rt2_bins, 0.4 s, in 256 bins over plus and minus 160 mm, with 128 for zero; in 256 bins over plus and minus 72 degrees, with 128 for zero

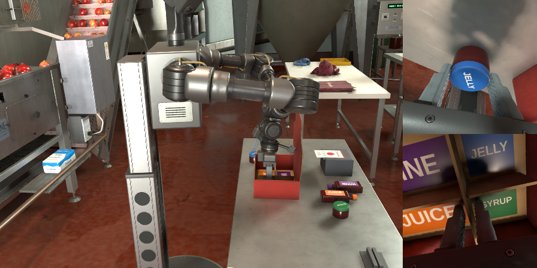R 386 -91 39, -1 0 -100, -15 -99 0, 15. L 366 157 41, -37 -7 -93, 19 -98 0, 51. Base. Camera 148 -1401 705, -1 94 -34, 100 0 -4

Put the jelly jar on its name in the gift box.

0 126 116 175 128 125 125 197 132 118 178 130 125 143 161 128 128 128
